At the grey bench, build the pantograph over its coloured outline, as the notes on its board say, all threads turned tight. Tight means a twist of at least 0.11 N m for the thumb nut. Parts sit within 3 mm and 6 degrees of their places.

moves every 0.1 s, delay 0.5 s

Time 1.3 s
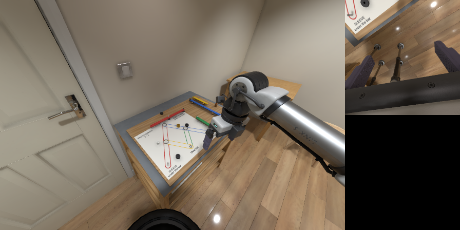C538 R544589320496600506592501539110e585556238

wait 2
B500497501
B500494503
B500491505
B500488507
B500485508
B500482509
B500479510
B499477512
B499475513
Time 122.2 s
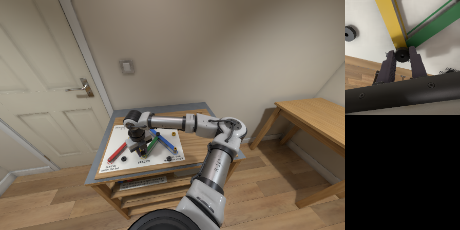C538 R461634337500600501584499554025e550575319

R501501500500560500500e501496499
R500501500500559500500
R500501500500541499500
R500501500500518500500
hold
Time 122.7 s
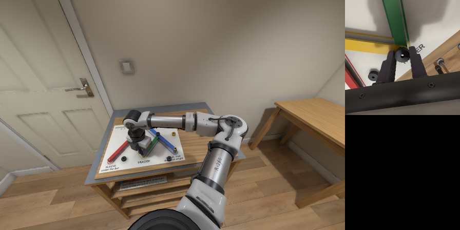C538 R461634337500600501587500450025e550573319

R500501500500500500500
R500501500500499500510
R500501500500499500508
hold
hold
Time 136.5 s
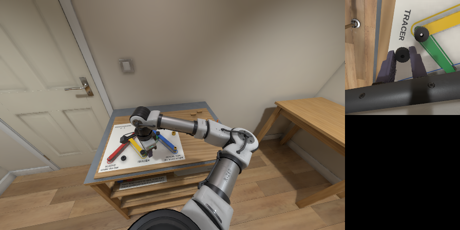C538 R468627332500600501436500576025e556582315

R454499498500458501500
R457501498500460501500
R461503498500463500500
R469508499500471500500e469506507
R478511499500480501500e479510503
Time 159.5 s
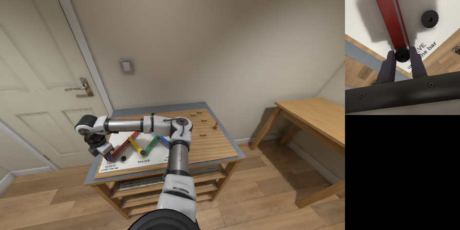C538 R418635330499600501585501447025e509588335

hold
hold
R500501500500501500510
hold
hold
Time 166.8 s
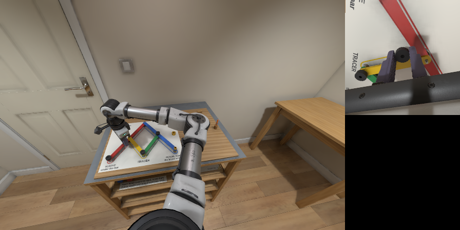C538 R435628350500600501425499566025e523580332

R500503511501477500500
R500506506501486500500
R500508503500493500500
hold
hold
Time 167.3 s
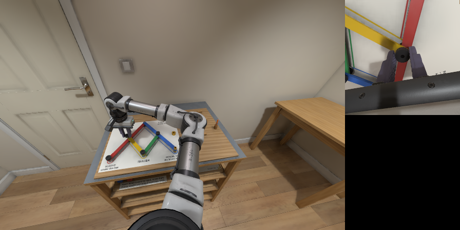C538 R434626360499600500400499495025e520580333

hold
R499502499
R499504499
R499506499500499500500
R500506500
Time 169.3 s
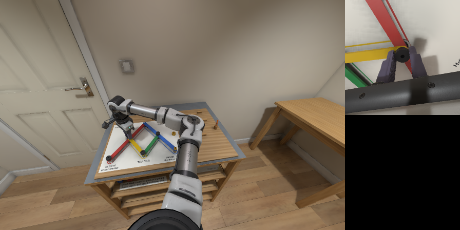C538 R434632363499600501431499572025e519583333

R500501500500560500500
R500501500501560500500
R500500500500560500500
R500501500500560500500e499507500
R500501500500561500500
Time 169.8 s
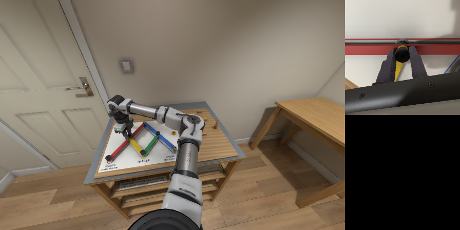C538 R434631364499600501532500595025e520583333

R499501500500561500500
R499501500500560500500
R499501500500560500500
R500501500500560500500
R500501500500560500500e499505500
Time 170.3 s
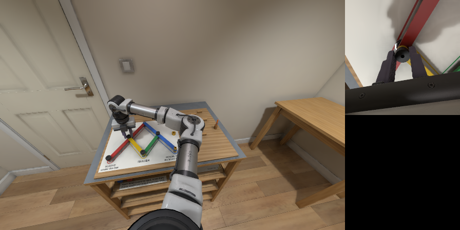C538 R434632364499600501599501515025e520583333

R500501500500556500500
R499501500500536500500
hold
hold
hold
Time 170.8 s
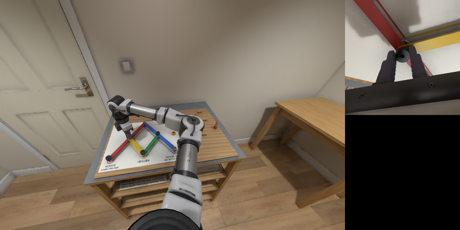C538 R434632364500600501559501419025e519584333

R500501500500500501510
R500501500500501501508
hold
R500501500500500500500
R500500500
hold
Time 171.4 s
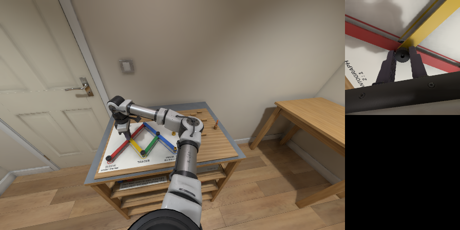C538 R434632364500600501520501402025e519586333

R500499500500487500500
R500499500500463500500
R500500500500446500500
R500500500500441500500
R500500500500440500500
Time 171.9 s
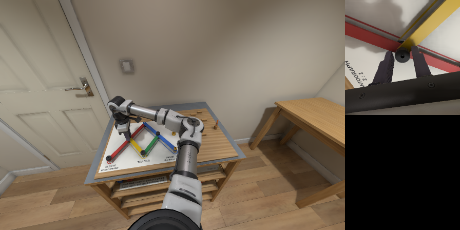C538 R434633364499600501519501402033e519586333

R500499500500440500500e500501500
R500500500500440500500
R500500500500440500500
R500499500500440500500
R500500500500440500500
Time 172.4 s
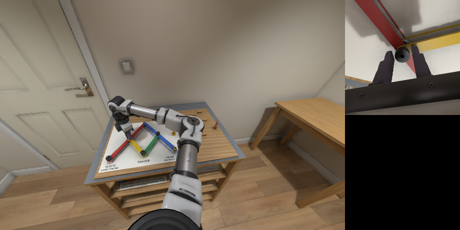C538 R434632364499600501576501435033e519585333

R500501500500440500500
R500500500500440500500e500501500
R500500500500440500500
R500500500500440500500
R500500500500439500500
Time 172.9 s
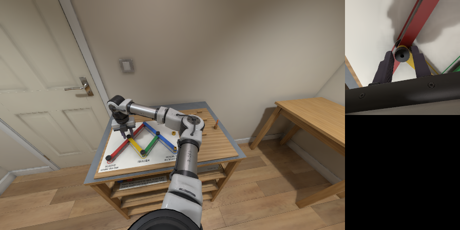C538 R434631364500600501593500537033e519583333

R500500500500439500500
R500500500500440500500
R500500500500440499500
R500500500500440499500
R500500500499440500500
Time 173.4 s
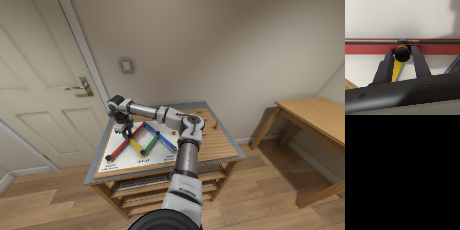C538 R434631364499600501509499600033e520583333

R500500500499440500500
R500500500500440500500
R500500500500453500486
R500500500500476500500
hold
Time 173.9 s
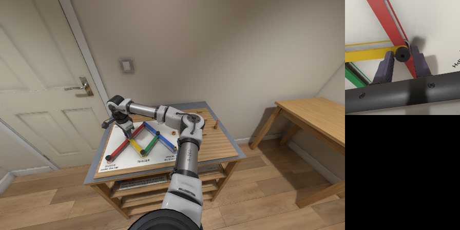C538 R434631364500600501415499553033e520581333

hold
hold
hold
R500500500500513500500
R500500500500536500494
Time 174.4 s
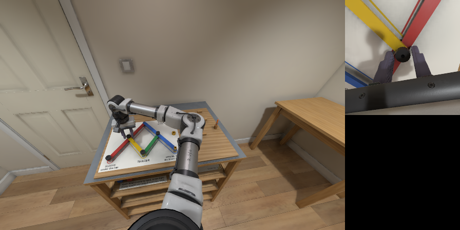C538 R434631364499600501404500470033e520581333

R500500500500554500500
R500501500500560500500
R500501500500560500500
R500501500500560500500
R500501500500560500500
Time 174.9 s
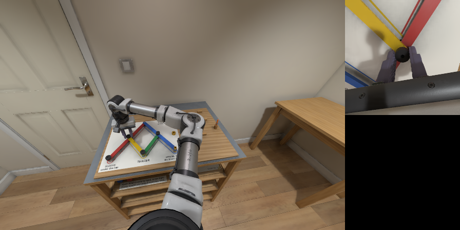C538 R434631364500600501403500476025e520581333

R500501500501560500500
R500501500501560500500
R500501500500560500500
R500501500500560500500
R500501500500560500500
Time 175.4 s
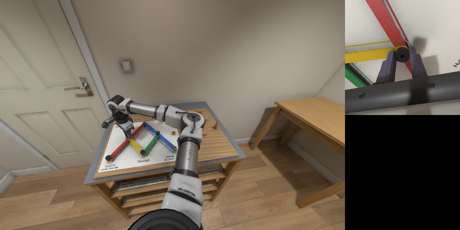C538 R434631364500600501430499572025e520579333

R500501500500560500500
R500501500500561500500
R500501500500561500500
R500501500500560500500
R500501500500560499500
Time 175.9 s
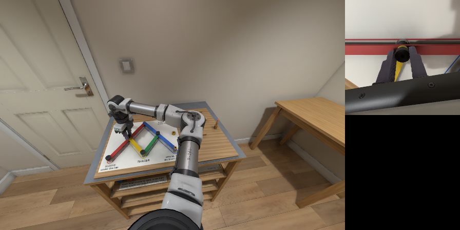C538 R434631364499600501532500595025e520578333

R500501500500560499500
R500501500500560500500
R500501500501560500500
R500501500500560500500
R500501500500560500500
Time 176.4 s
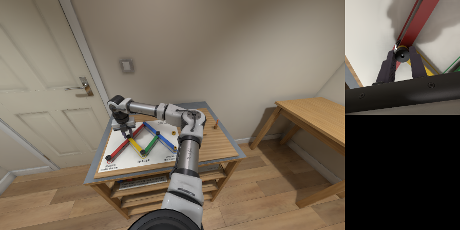C538 R434631364499600501599501515025e520576333

R500501500500548500500
R500501500500524500500
hold
hold
R500501500500500500510
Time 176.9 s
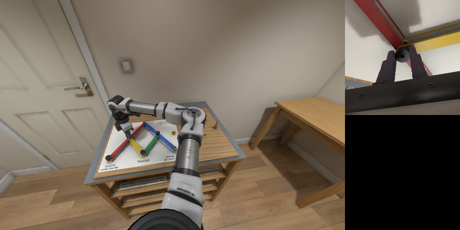C538 R434631364499600501559501419025e520574332

R500501500500500500508
hold
hold
hold
hold
R500499500500496500500
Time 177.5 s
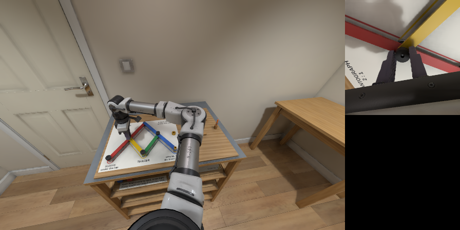C538 R434632364499600501519501402025e520572332

R500499500500476500500
R499499500500453500500
R499500500500442500500
R500500500500440500500
R500500500500440500500
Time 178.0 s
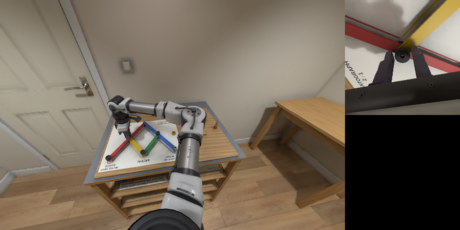C538 R434632364499600501519501402033e520573332

R500500500500440500500
R500500500500440500500
R500500500500440500500e501506500
R500500500500440500500
R500500500500440500500
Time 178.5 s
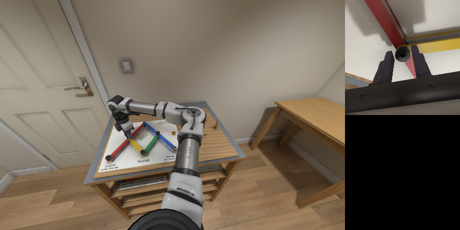C538 R434631364499600501583501444033e520573332

R500500500500440500500
R500500500500440500500
R500500500500440500500
R500500500500440500500
R500500500500439500500
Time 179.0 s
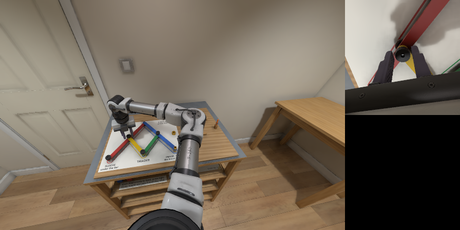C538 R434631363499600501588500547033e520575333

R500500500500439500500
R500500500500440500500
R500500500500440500500e501505500
R500500500500440500500
R500500500500440500500
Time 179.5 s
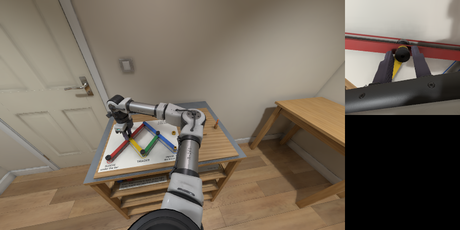C538 R434631364499600501498499600033e520576333

R500500500500440500500
R500500500500444500486
R500500500500464500500
hold
R500500500500498500500
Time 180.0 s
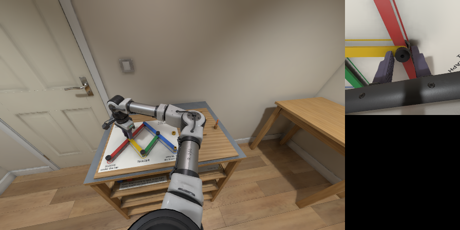C538 R434631364499600501410499544033e520578333

R500500500500504500500
R500501500500524500500
R500501500500546500500e500500500
R500501500500558500500
R500501500500560500500
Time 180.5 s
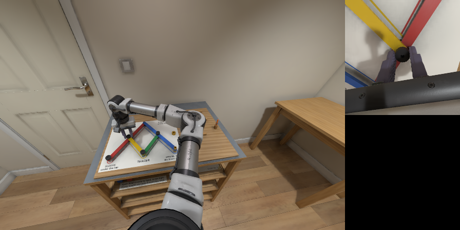C538 R434631364499600501405499470025e520578333

R500501500500560500500e500500500
R500501500500560500500
R500501500500560500500
R500501500500560500500
R500501500500561500500
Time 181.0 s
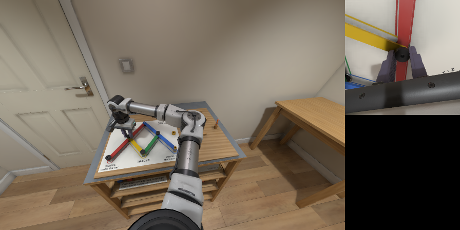C538 R434631364499600501403499525025e520578333

R500501500500561500500e500500500
R500501500500560500500
R500501500500560500500
R500501500500560500500
R500501500500560500500
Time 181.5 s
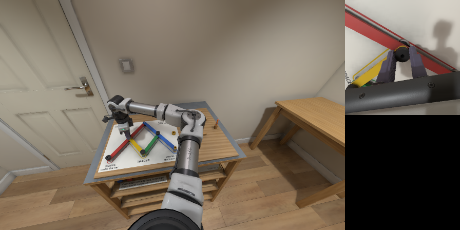C538 R434631364499600501477499597025e520577333

R500501500500560500500e500499500
R500501500500560500500
R500501500500560500500
R500501500500561500500
R500501500500561500500
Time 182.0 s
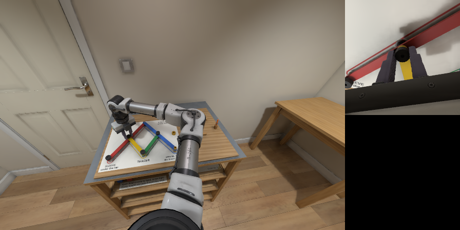C538 R434631364500600501576500564025e520576333

R500501500500560500500e500499500
R500501500500560500500
R500501500500556500500
R500501500500536500500
R500501500500514500500
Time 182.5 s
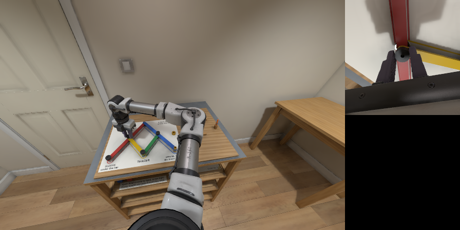C538 R434631364499600501592501461025e520574333

hold
hold
R500501500500499499510
R500501500500499499508
R500501500500500500500
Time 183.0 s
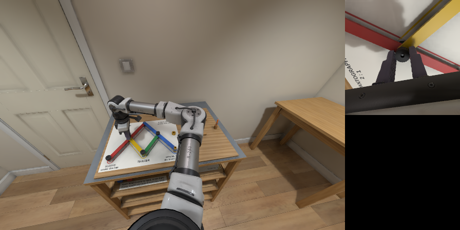C538 R434632364499600501522501402025e520573332

hold
hold
hold
R500500500500495500500
R500500500500475500500
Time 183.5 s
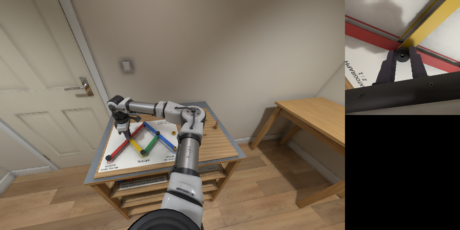C538 R434632364500600501519501402025e519572332

R500499500500454500500
R500499500500443500500
R500500500500440500500e499507501
R500500500500439500500
R500500500500440500500
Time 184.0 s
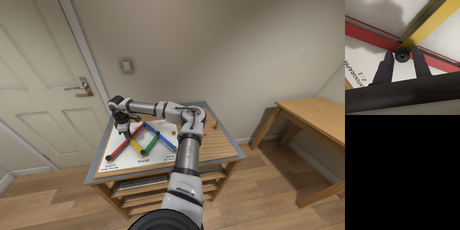C538 R434632364499600501521501402033e520573332

R500500500500440500500
R500500500500440500500
R499500500500440500500
R500500500500440500500
R500500500500440500500
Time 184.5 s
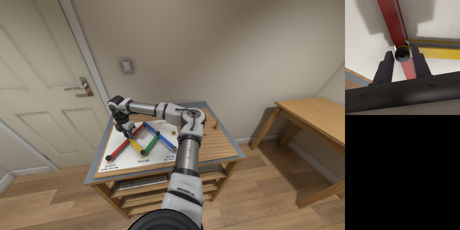C538 R434632363499600501593501463033e520575333

R500500500500440500500e501506500
R500500500500439500500
R500500500500439500500
R500500500500440500500
R500500500500440500500
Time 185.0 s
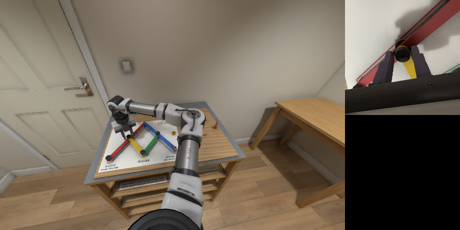C538 R434632364500600501576500565033e520576333

R500500500500440500500
R500500500500440499500
R500500500500440499500
R500500500500440500500
R500500500499440500500e500504500
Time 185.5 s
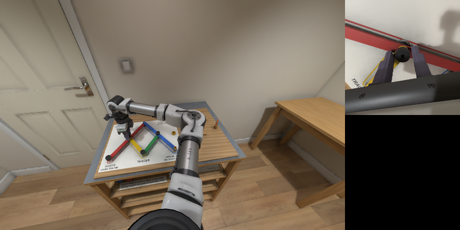C538 R434632363499600501476499597033e520577333

R500500500500444500483
R500500500500464500500
R500500500500486500500
hold
R500500500500504500500
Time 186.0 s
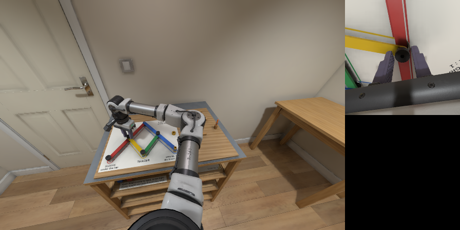C538 R434632363499600501403499523033e520577333

R500500500500523500500
R500501500500544500500
R500501500500555500500e500500500
R500501500500557500500
R500501500500558500500
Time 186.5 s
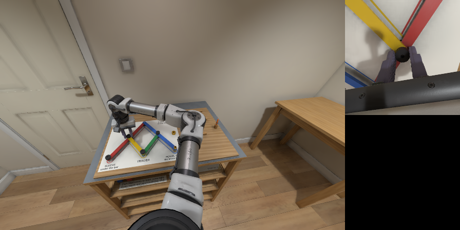C538 R434631364499600501405500470025e520578333

R500501500500558500500
R500501500500557500500e500500500
R500501500500557500500
R500501500500558500500
R500501500500558500500
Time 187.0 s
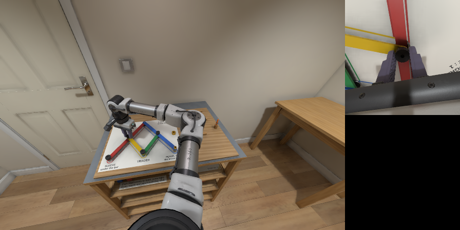C538 R434631364499600501409499542025e520577333

R500501500500557500500e500500500
R500501500500557500500
R500501500500557500500
R500501500500558500500
R500501500501558500500e501501500
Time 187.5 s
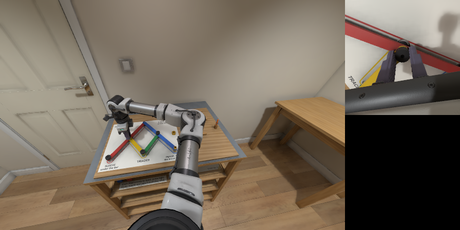C538 R434631364500600501491499600025e520576333

R500501500501557500500
R500501500500557500500
R500501500500557500500
R500501500500557500500
R500501500500556500500
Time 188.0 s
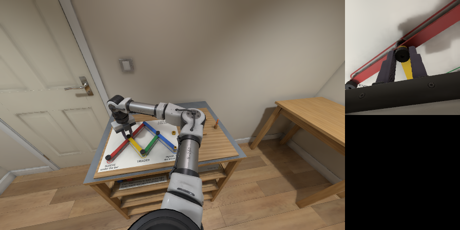C538 R434631364500600501582500558025e520575333

R500501500500547500500
R500501500500537500500
R500501500500531500500
R500501500500530500500
R500501500500529500500
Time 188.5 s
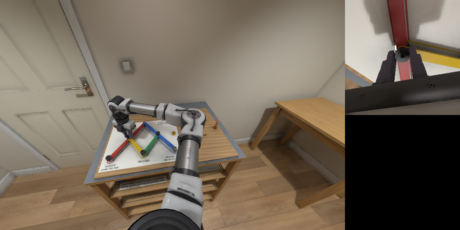C538 R434632364499600501591501459025e520576333

R500501500500527500500
R500501500500518500500
hold
hold
hold
